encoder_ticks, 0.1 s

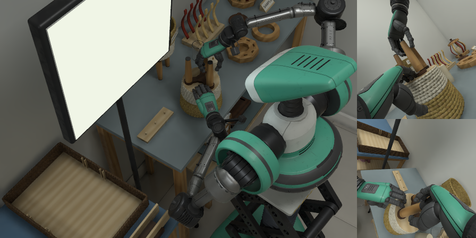R joints 131 58 -118 120 97 -49 17, 458 -120 245, -1 -1 -100, 73 68 -2, 37, tips 15 21 124, 21 73 125, 4 72 125, -12 72 121, -28 75 109. L joints 29 32 -68 121 138 44 -102, 441 -79 115, 64 -42 -65, -59 28 -76, 78, tips 15 0 124, 21 -93 125, 4 -93 125, -12 -94 121, -28 -95 107. Torso joints 274. Base. Camera -351 832 1506, 45 -43 -78, -72 -69 -4
3542,2709,705,3409,3154,1488,2245,37,15,21,124,21,73,125,4,72,125,-12,72,121,-28,75,109,2376,2413,1279,3427,3621,2553,885,78,15,0,124,21,-93,125,4,-93,125,-12,-94,121,-28,-95,107,274,0,0,2048

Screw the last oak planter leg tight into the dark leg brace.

3385,2716,855,3308,3341,1418,1836,37,15,21,124,21,73,125,4,72,125,-12,72,121,-28,76,109,2378,2413,1277,3423,3636,2555,882,63,15,0,125,21,-92,125,4,-81,125,-12,-94,121,-28,-95,107,273,0,0,2048
